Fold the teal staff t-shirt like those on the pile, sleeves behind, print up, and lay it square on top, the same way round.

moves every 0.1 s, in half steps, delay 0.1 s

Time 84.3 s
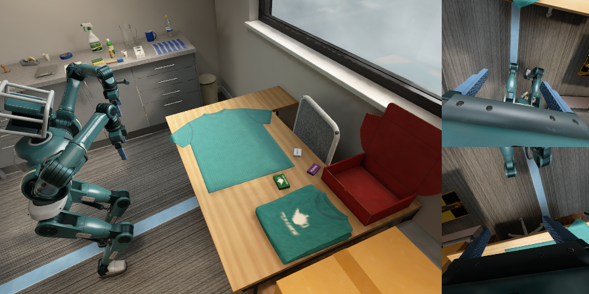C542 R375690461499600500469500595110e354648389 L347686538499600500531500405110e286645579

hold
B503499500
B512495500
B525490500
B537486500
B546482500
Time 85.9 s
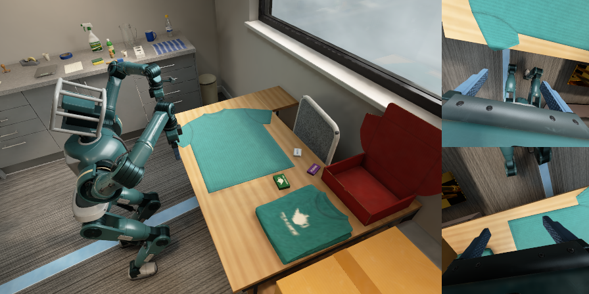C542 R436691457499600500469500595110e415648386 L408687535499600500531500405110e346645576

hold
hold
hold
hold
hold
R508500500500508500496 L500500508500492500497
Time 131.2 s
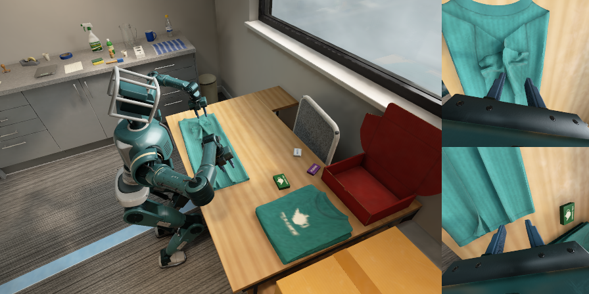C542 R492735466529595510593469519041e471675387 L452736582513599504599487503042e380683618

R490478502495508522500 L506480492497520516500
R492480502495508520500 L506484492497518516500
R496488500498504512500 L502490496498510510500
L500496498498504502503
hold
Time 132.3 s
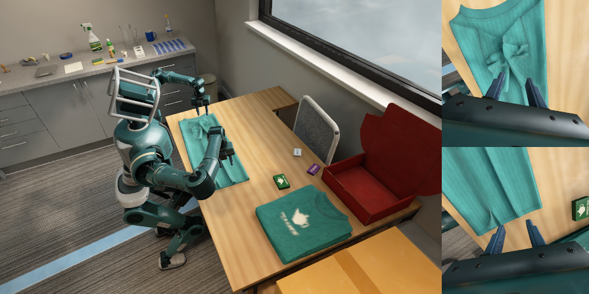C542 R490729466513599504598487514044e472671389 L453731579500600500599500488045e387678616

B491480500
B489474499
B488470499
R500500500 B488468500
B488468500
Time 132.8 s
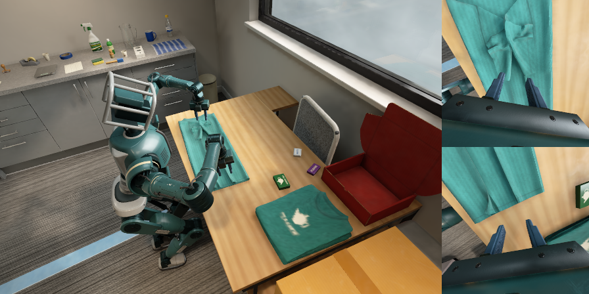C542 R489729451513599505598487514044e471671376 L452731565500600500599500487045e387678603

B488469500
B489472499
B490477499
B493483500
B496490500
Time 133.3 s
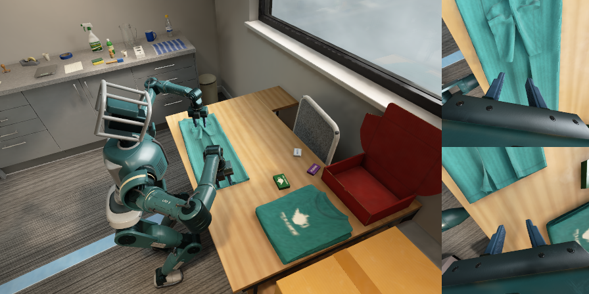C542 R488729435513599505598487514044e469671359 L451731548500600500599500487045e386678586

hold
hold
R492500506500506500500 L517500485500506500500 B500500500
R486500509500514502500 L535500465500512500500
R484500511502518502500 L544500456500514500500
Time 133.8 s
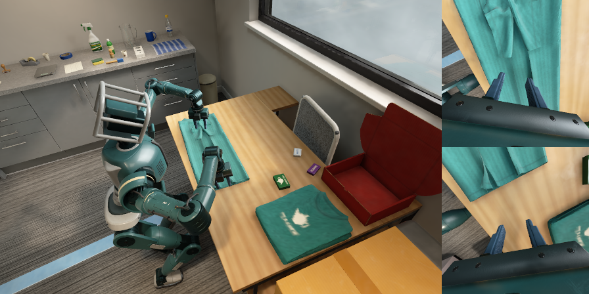C542 R486729434513599504599487510044e469671357 L454731544500600500599500484045e387678583

R481500515502518502500 L544502458500516500500
R477502515500520502500 L546502454500518500500
R477502515500522504500 L550500452500518500500
R477502515502522504500 L552502450500520500500e561484468
R477504515502524502500 L552504448498522498500e561484462
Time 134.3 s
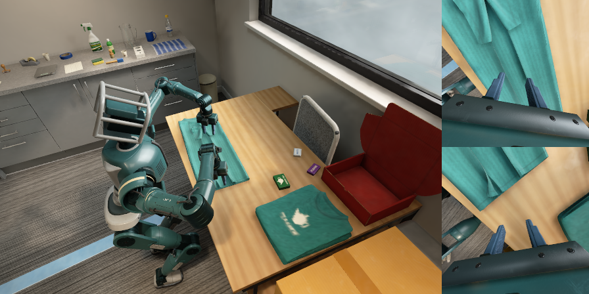C542 R481729438511599502599489491044e471668361 L467731531500600500595500468045e405673576

R477504515502526502500 L552504446498522498500e559492462
R477504517502526504500 L552504444500522500500
R475506517502526504500 L552506444500522500500
R475508517502526504500 L550506444500524498500
R477508517500528504500e505484526 L548506446500524498500
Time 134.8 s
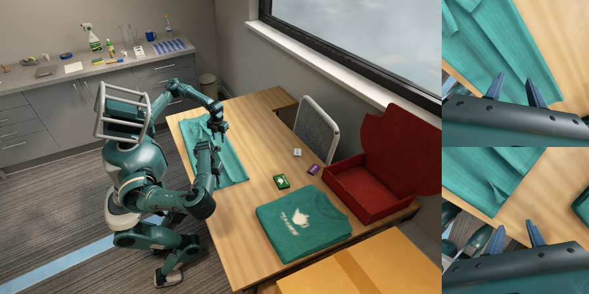C542 R474731442509600501594492466044e473666366 L481732516500600500586500449045e422672565

R477508517500528504500e503482526 L548508446500524500500
R477508517502528504500 L546510446500524500500
R477510515502530504500 L544510446500524500500
R479512515502530504500 L542512447500524498500
R481514515502528504497 L540514449500524498497
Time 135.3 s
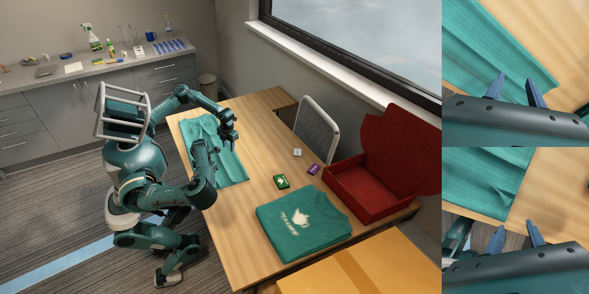C542 R468733446506600499581495441044e474662373 L494735501499600500571501430045e436674550

R481514515502528504497 L536514449498524500500
R481514515502528504500 L532512451498524500500
R481514515502526504500 L530514455500524498500
R483514513500526502500 L528514457500522498500
R486516511500526502500 L524516459500522500500
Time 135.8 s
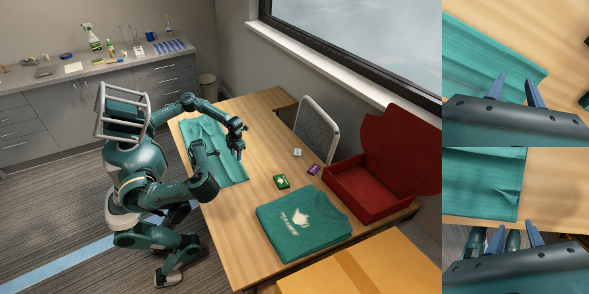C542 R463737451502600500562498422041e476661379 L504738487500600500553500415042e445679536

R488516512502524504500 L521516461500520500500
R488520512502522504500e503496518 L519524465500516500500
R490524510502522502500 L515532469500514498500
R490536510500520500500 L513540472500512498500
R492550508500518500500 L513544472500512500500
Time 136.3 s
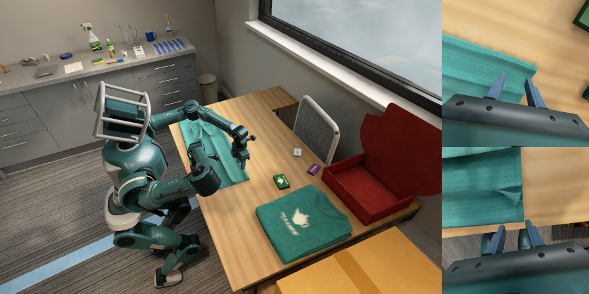C542 R460743454500600500543500410041e477661385 L509745477500600500538500408042e450684525

R494554508500518500500 L511544476500510500500
R494548506500516500500 L509538480500510500500
R496530504 L504522490
R498510500
L500500500
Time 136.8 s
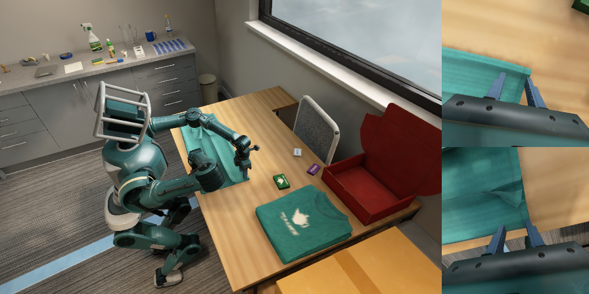C542 R459755455500600500532499405041e481665392 L511754473500600500531500405042e452691518

hold
R500500500 L500502498
R500508496502502500500 L502510498
R502516492 L504520496
R502518494 L502522496
R500516498 L500518498
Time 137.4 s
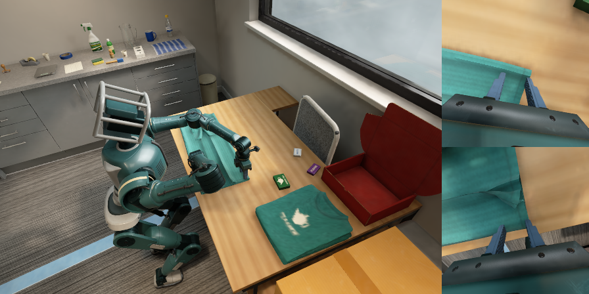C542 R459756454500600500531500405041e481666391 L512757472500600500531500405042e452692517

R500512498 L500512500
R500508498 L500508500
R500506500 L500508500
L500508500
R500504500 L500508500
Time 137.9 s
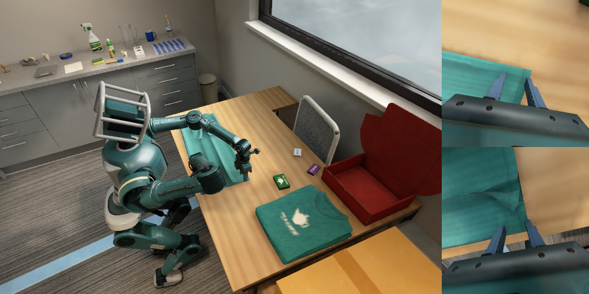C542 R459759454500600501531500405041e482668392 L512759472500600500531500405042e452694516

R500506500500500502500
L500506500500500500500
hold
hold
R500504500500500500492 L500506500500500500492
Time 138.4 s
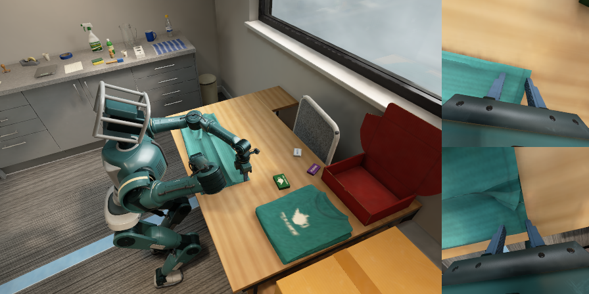C542 R459759454500600500531500405042e482668392 L512760472500600500531500405042e452694517

hold
hold
L500508500
R500506500500500502493 L500508500500500500492
L500506500
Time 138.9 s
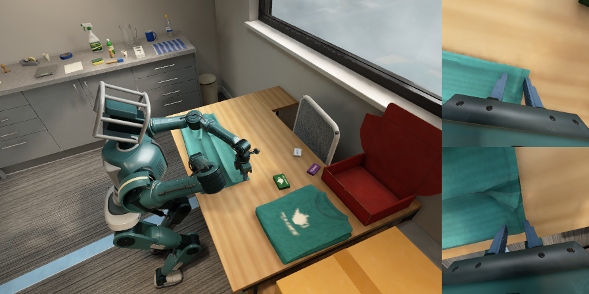C542 R459760454500600500531500405030e482668392 L512760472501600500531499405030e452694517

R500504500
hold
R500504500502500500492 L500508502500500502493
L500506502
R500506500
hold
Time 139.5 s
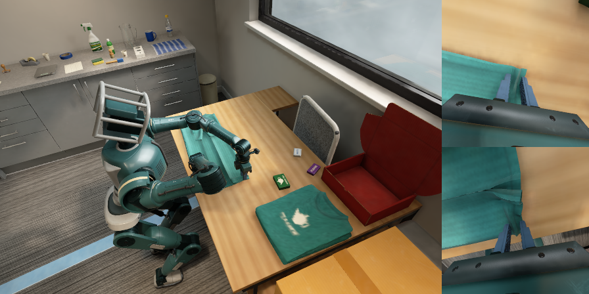C542 R459759454500600501531501405020e482668392 L512759472501600500531500405021e452694517

R500506500500500502493 L500508500500500500491
hold
R502504500
R502504500500500500500
R500506500500500500493 L500506500500500502495
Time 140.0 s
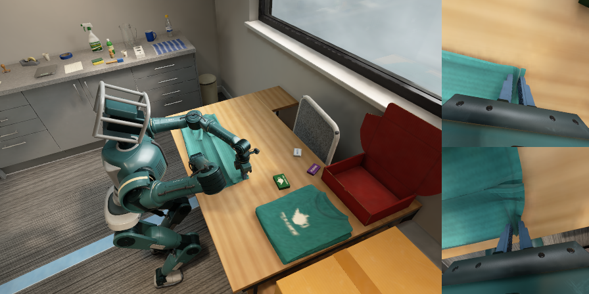C542 R459759454500600501531501405014e482668392 L512759472501600500531499405013e452694517

hold
L500508500
hold
L500508500500500500495
L500508500500500500495
hold
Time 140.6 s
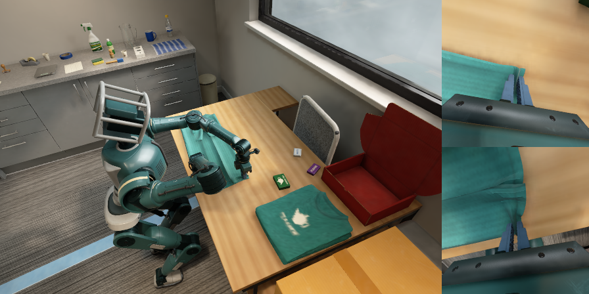C542 R459759454500600501531501405009e482668392 L512759472501600500531500405008e452694517

L500506500
hold
hold
L500508500
R502504498
hold
R500506500
hold
L500506500
hold
L500508500
hold
hold
hold
hold
hold
L500506500
hold
hold
L500508500
hold
hold
hold
hold
hold
L500506500
hold
L500508500
hold
hold
hold
L500506500
hold
L500508500
hold
hold
hold
hold
L500506500
hold
hold
L500508500
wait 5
L500506500
hold
L500508500
hold
hold
hold
R500496500 L500498502
R500488500 L500490504
R498482502 L500482504
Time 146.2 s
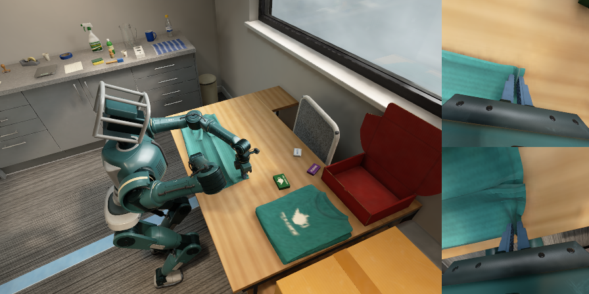C542 R459759454500600501531501405009e482668392 L512759472501600500531500405008e452693517

R498476504498498500500 L500476506
R498472508 L498472508
R498470510 L498470508500502502500
R496468510 L498468508
R496466510 L498466510
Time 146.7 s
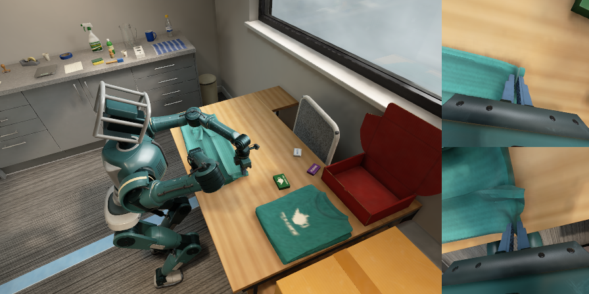C542 R458752455500600500531500405009e480664392 L511752474500600500531500405007e452690519

R495464514 L495464516
R493464516 L495464518
R493464520 L495462520
R493462522 L493462522
R491462524 L493462524
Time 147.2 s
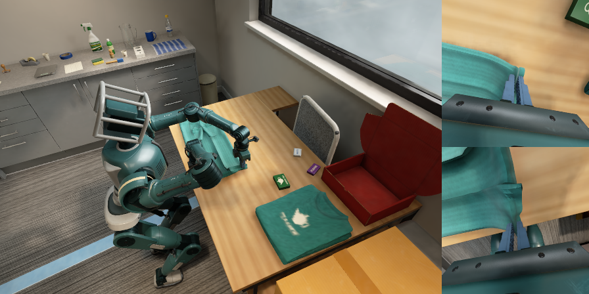C542 R456742459500600500532500405009e478660393 L510742478500600500531500405007e450684523

R491464526 L493464524
R491464526 L493464526
R491466526 L491464528
R491468526 L491468526
R491470524 L493470524
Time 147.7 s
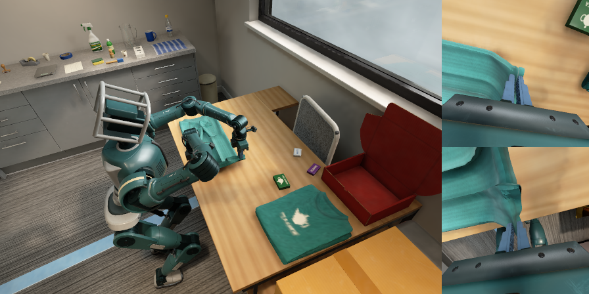C542 R454732466500600500532500405009e476656398 L508732485500600500531500405006e448679529

R493472522 L493472522
R493476520 L493476522
R496488512 L496486512
hold
R500500500
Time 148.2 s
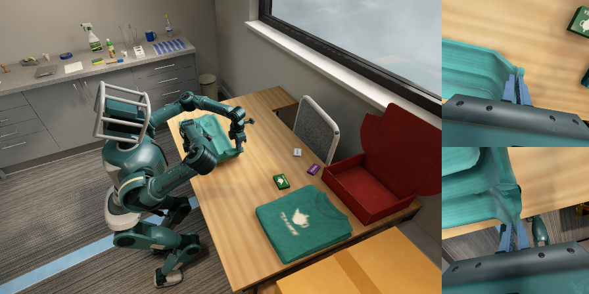C542 R452725472500600499532499405009e474653402 L506725490500600500531500405006e445676533

hold
hold
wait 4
B500502500
B500506500
L500500502 B500509500
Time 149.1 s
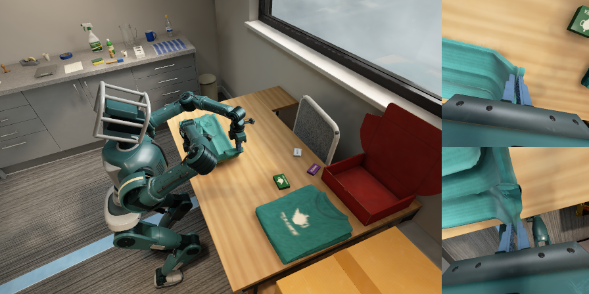C542 R452725472500600500532500405009e474653402 L506725490499600500531500405006e445676534

B500512500
B500515500
B500518500
B500520500
B500523500
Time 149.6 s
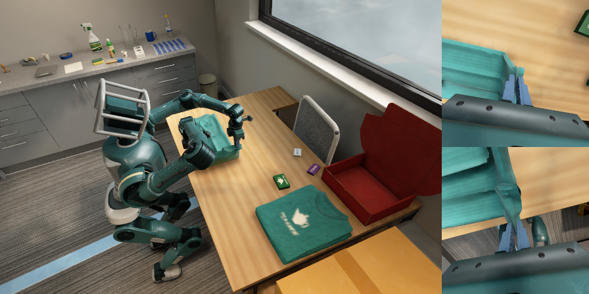C542 R450725479500600500532500405009e472653409 L504725497499600500531500405006e443676541

B500526500
B500528500
B500530500
B499532500
B499533500
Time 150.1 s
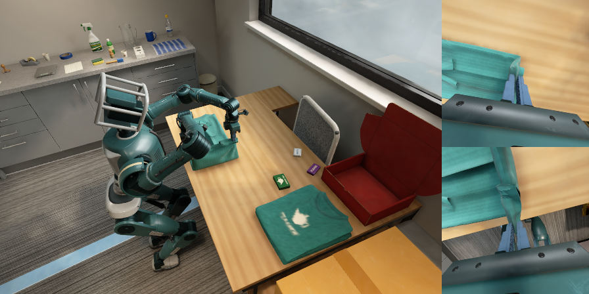C542 R445725493500600500532500405009e467653423 L499725511499600500531500405006e438676554

B500535500
B500536500
B500537500
B500538500
B500538500
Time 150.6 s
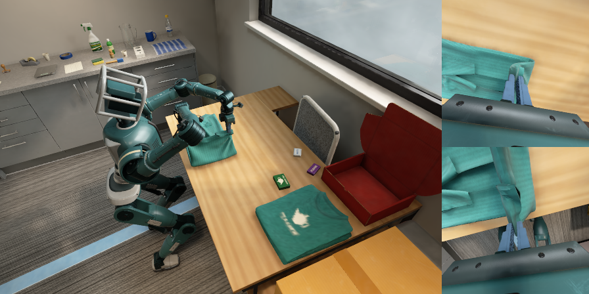C542 R439725511500600500532500405009e461653442 L493725530499600500531500405006e432676573

B500538500
B500538500
B500538500
B500538500
B500537500
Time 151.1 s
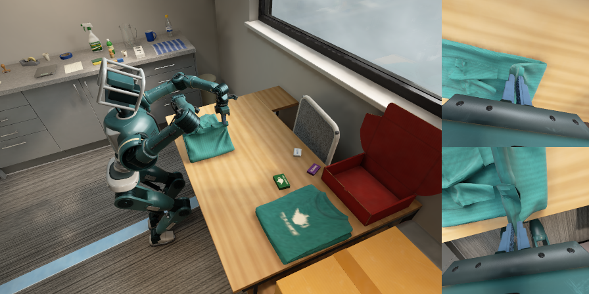C542 R432725532500600500532500405009e454653462 L487725550499600500531500405006e426676593

B499535500
B499533500
B500532500
B500530500
B500528500
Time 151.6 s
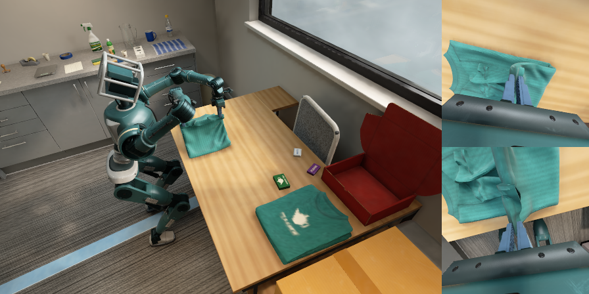C542 R426725550500600500532500405009e448653480 L480725569499600500531500405006e419676612

B500526500
B500524500
B500521500
B500518500
B500515500
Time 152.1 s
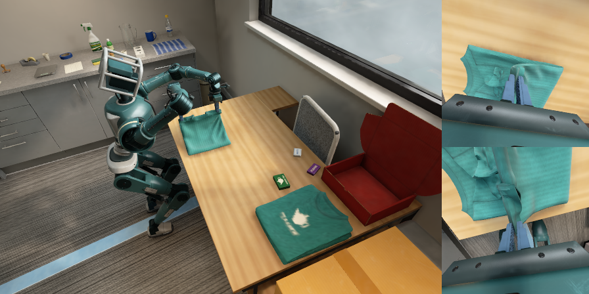C542 R422725564500600499532500405009e444653494 L476725582499600500531500405006e415676625

B500512500
B500509500
B500506500
hold
hold
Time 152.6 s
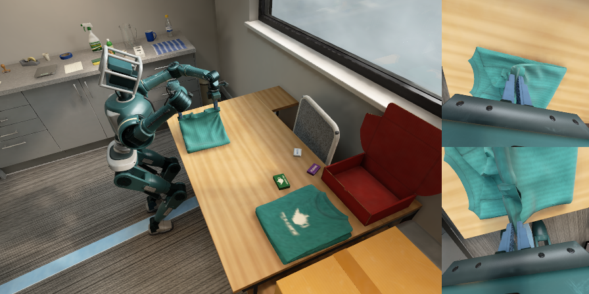C542 R420725569500600500532500405009e442653500 L474725588499600500531500405006e413676631

hold
hold
hold
hold
R498506506498500498500 L498506506498500498500
R496512512496500498500 L496512512494498496500
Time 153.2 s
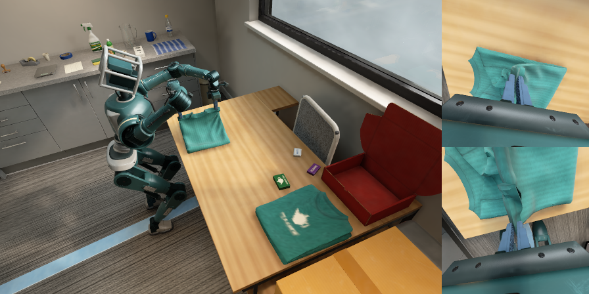C542 R420725569500600499532499405009e442653500 L474726588500600500531500405006e413676631

R495516518494500498500 L495516518492498498500
R495518520492502498500 L495516520492500498500
R493520520492502498500 L493518520490500496500
R491520522490500498500 L491520524490500496500
R491522524490498496500 L493524524488500498500
